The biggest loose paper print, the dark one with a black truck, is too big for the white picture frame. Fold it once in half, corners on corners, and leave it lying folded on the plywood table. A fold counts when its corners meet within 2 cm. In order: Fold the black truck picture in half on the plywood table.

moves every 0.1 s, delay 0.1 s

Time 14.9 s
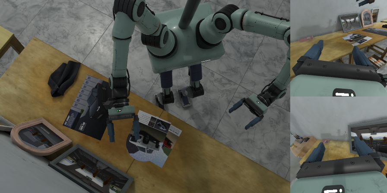C572 R483775292511524404405530497094e490705397 L609811321418508443447528580094e653740389

hold
R498503502501498501500
R496507506503496504500
R490515513507491508500
R484524522512485513500
R478533529517481517500
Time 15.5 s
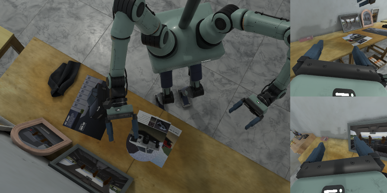C572 R482777294515528405404526493094e490705397 L609811321418508443447528580094e653740389

R474539535519478520500
R472542537521476521500
R471542539521476522500
R470542540522475522500
R469542541521476522500
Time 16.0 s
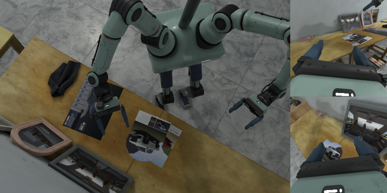C572 R472792307529556423405505468094e488706395 L609811321418508443447528580094e653740389

R468542541521475522500
R468541541521476521500
R467540540521475522500
R467540540521476522500
R466539540521476522500
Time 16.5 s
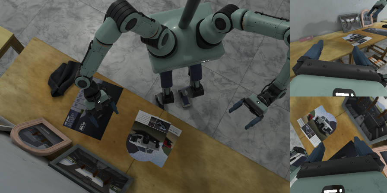C572 R460808323530583452422492438094e484709389 L609811321418508443447528580094e653740389

R466539540521476521500
R465538540520477521500
R465538539519478519500
R466537538517480518500
R467536536515482516500
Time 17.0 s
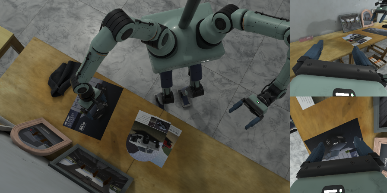C572 R446823338514598483447494416094e480713383 L609811321418508443447528580094e653740389

R472531531513485513500
R478524524510489510500
R486515515506493507500
R492508508503496504500
hold
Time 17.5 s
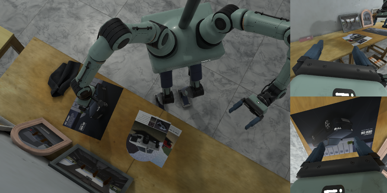C572 R437833348501600499463500407094e477718377 L609811321418508443447528580094e653740389

hold
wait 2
R502507499
R503514498
R505525497
R506531496
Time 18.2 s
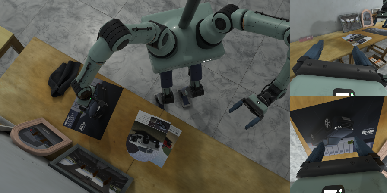C572 R437835348500600500463500407094e477719376 L609811321418508443447528580094e653740389

R505532497
R504528498
R502521499
R501515499
hold
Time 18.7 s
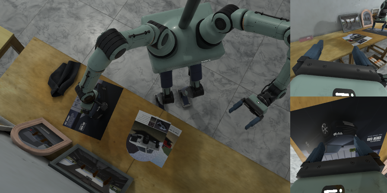C572 R439846347500600500463500407094e474725370 L609811321418508443447528580094e653740389

R500504500
hold
hold
R500502500500500500492
R500503500500500500490
R500503500500500500490
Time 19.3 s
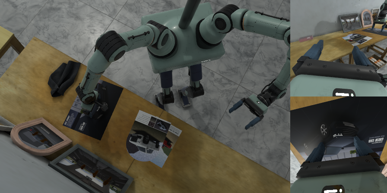C572 R439847347500600500463500407092e473726369 L609811321418508443447528580094e653740389

R500503500500500500492
hold
R500503500500500500490
R500503500500500500490
R501503500500500500491
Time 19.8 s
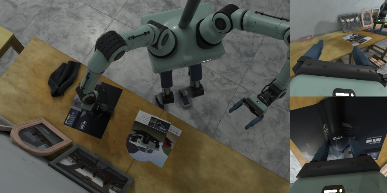C572 R438847347500600500463500407067e473726369 L609811321418508443447528580094e653740389

hold
R501503500500500500493
hold
R500503500500500499495
R500501500
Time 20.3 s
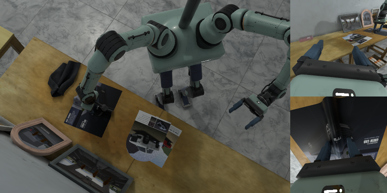C572 R439847347500600500463500407052e473726369 L609811321418508443447528580094e653740389

R500500500500500500494
R500498500
R501495500500500500492 L499500500
R500492500 L495500501
R500489500500500500490 L489500501501500499495
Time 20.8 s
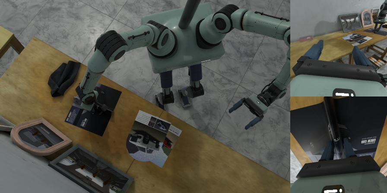C572 R439847347500600500463500407034e473726369 L609811321418508443447528580094e653740389

R500485500500500500490 L477501503503500498500
R500481500500500500490 L466502504504500497494
R500475501 L452502506506500497500
R500470501501500500493 L442503508507500496494
R500463500 L436503509508500495500
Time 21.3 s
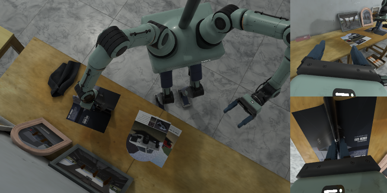C572 R439841347500600500463500407014e476722372 L600811322419511443447526581083e651737389

R500458500500500500500 L434503509508501495495
R500456500497498501500 L433503509508501495500
R500456500494497502500 L433503509508501495494
R500455500490495503500 L433503510508500495500
R501455500487493504500 L433503510508500495494
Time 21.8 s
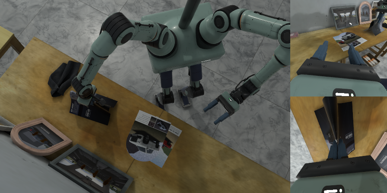C572 R439825347499600498465497406006e481714381 L575812325419522445449521583066e643733385

R501463499483492505500 L433503510508500495500
R502473498481491505500 L433503510508500495495
R502483497479490505500 L433503510508500495500
R503489497479490505500 L433503510508500495494
R503495496478491504500 L433503510508500495500
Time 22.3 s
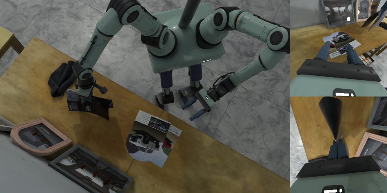C572 R439812347494597476475475406006e486706397 L549813329421533448450515585055e630731378

R503500496477492503500 L433503510508500495494
R503504497477493503500 L433503510508500495500
R502506497477494503500e490504500 L433503510509500495494e435489497
R502507497477494503500e490506487 L434503510508500495500e428486505
R502506496476494503500 L434502510508500495495e422484513
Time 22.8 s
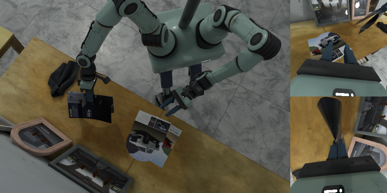C572 R441812345495585448487448416006e485705403 L522815332423543452451509587037e609728372

R500505496476494503500 L434502509508500495500e423487519
R499503496475494504500 L434502509508500495496e426490523
R499503497476494504500 L439502508507500495500e433494525
R500503497476494504500 L446501508506500495500e443498524
R501503498478495504500 L458500506e458500519
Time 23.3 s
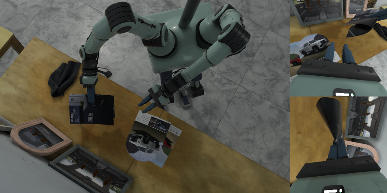C572 R442814344498565424494424435006e481712385 L497816336426553458452502588028e581724378

R502504499481496503500 L470500505503500498500e471501513
R502502500487497501500 L483500503502500499500
L492500501501500499497
L498500501501500500497
R500500500 L500500500500500500500
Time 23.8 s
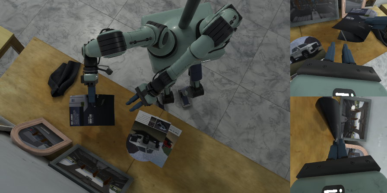C572 R442815344501547411500411453006e473725370 L485816337428557461452500588025e569724383

R500501500499500500500
hold
hold
hold
hold
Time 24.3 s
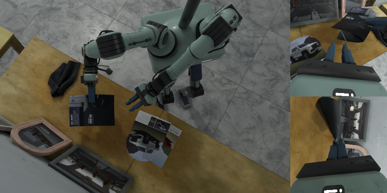C572 R442815344501545411500411455006e472726370 L485816337428557461452500588025e569724383

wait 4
R500507502
R500516505
R500529511
R500538517 L498501500
R499543524 L492502501
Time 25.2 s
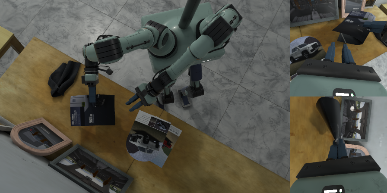C572 R442820345501545411500411455006e470730367 L485816337428557461452500588025e569724383

R499544529e465550496 L482503503
R499541529e465544506 L467505505
R500537527e467534515 L454507507
R500529521e473524516 L445508508
R500521515e481516514 L443510508
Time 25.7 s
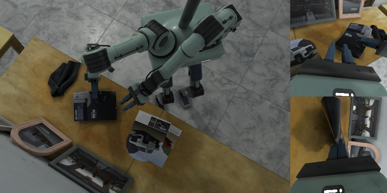C572 R442836356501545411500411455006e457748366 L475818339428557461452500588025e562727386

R500513509e489509509 L452518507e450526526
R500507505501500500500 L463527506e454529523
R500502502 L477538504e458533520
L487545503e463535516
L494549501e466538515
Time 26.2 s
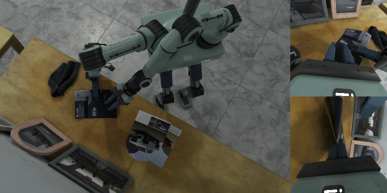C572 R442841359501546411500411454006e452752370 L459827341428557461452500588025e543737394

L496547501e471537512
L498540501e479532507
L499532500e488525500
L500523500e495517495
L500516500e499511493
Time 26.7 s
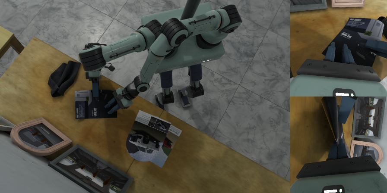C572 R442841359501546411500411454006e452752369 L458843341428557461452500588025e533750398

hold
L501506500
hold
hold
hold
R500500500500500500512
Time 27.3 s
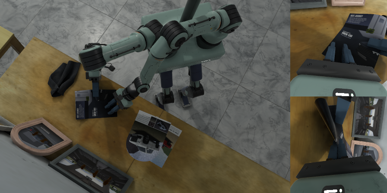C572 R442841359501546411500411454006e452752369 L457845341427556461452500588025e533752396

R500499501500500500514
R500496506
R499492513500500500503e496493511
R499488522e493489520
R499485528500501499505e492483528
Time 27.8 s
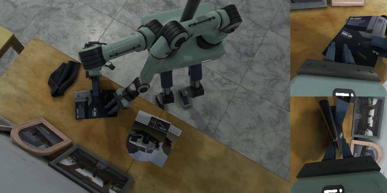C572 R442839361501546411500411454023e452752370 L457845341427556461452500588025e533752396

R500485526501504491500e495482526
R500485520502510482507e500481519
R500488510504516470500
R500490502505521462510
R500492496506524456500
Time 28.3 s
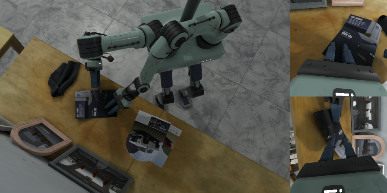C572 R442834369500548412478414453045e450745378 L457845341427556460452500588025e533752396

R500494493506526453518 L501506500
R499495488506526452500
R499497484506527452519
R500499481506526453500
R500500480506526454512
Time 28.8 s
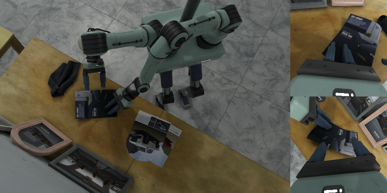C572 R442831365503554416420451466082e456737378 L457845341427556460452500588025e533752396

R500500481506523458500
R500502484505520464500
R500510491503514476500
R499521498502508487500
R499529505
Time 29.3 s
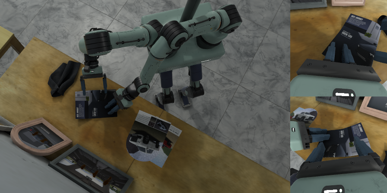C572 R442833359507557418401497489094e459734376 L457845341427556460452500588025e533752396

R498531508
R499531509
R499529508
R499522505
hold
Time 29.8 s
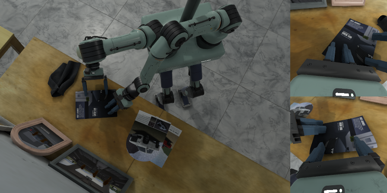C572 R442844362507557418400500491094e453745374 L457845341427556461452500588025e533752396

R501498502
R504488502
R514481502e513478500
R525479502
R531490502
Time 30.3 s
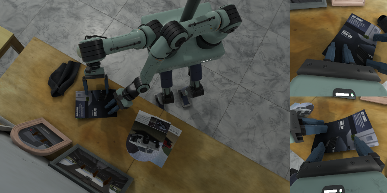C572 R444841363507557418400500491094e453744375 L457845341427556461452500588025e533752396

R528505502
R519518501
R511524500
R504521500
R501513500
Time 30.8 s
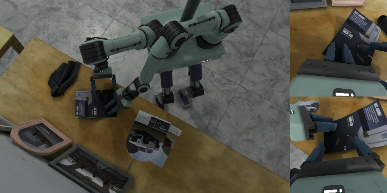C572 R453844363507557418400499491094e453745373 L457845341427556461452500588025e533752396

R499498500
R495488499
R485481498
R472477498
R457483496
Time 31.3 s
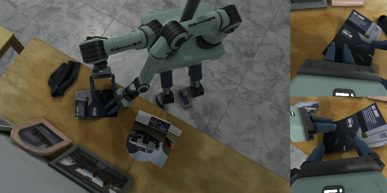C572 R451841363507557418400500491094e453744374 L457845341427556461452500588025e533752396

R448491495
R449503495
R457513496
R473522497
R485526498
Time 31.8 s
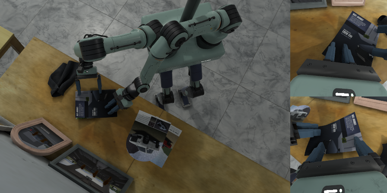C572 R433840362508558419400500490094e453743375 L457845341427556461452500588025e533752396

R494522500 L502502500
R498513500 L502498500501499498504e500496504
R501498500 L505489499e501489508
R504488500 L507478499501500499517e503480511
R514481501 L515469497e510471508
